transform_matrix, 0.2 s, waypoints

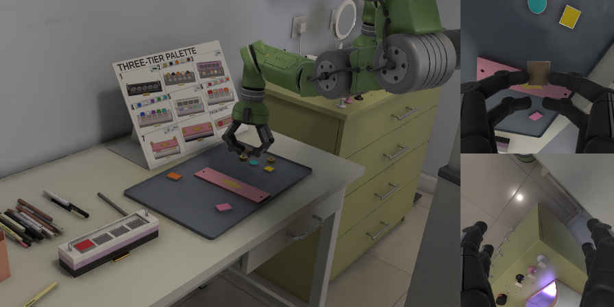R 436 -260 203, 0 0 -100, 60 80 0, 126, tips 18 -74 147, 18 74 147, -18 74 147, -18 -74 147. L 434 179 80, -7 9 -99, -84 -54 1, 20, tips 18 19 131, 18 -17 131, -18 -14 129, -18 14 130. Base. Camera -503 1012 695, 69 -57 -44, -61 -79 6
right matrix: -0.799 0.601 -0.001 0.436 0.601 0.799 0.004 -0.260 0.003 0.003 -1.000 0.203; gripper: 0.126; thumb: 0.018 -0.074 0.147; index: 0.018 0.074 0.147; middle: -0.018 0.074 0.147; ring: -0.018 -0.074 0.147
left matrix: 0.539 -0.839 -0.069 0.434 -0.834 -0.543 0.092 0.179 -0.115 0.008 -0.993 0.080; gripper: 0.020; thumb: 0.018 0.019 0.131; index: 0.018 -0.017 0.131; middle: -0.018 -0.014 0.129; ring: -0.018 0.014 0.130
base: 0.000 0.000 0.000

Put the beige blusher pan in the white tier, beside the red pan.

right matrix: -0.799 0.601 0.000 0.436 0.601 0.799 0.004 -0.260 0.003 0.003 -1.000 0.203
left matrix: 0.495 -0.867 -0.063 0.435 -0.861 -0.499 0.104 0.236 -0.122 0.003 -0.993 0.083; gripper: 0.005; thumb: 0.018 0.016 0.129; index: 0.018 -0.013 0.130; middle: -0.018 -0.015 0.129
